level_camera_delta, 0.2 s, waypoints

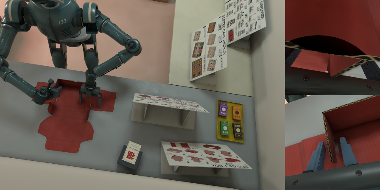R -459 1283 518, 12 77 62, 98 0 -19, 30. L -241 1294 425, -11 84 -54, 98 0 -19, 110. Base. Camera 1313, 7 93 35, 100 -8 0

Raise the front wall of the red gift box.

R499488490492500502502 L503511503498500500500 B500500500
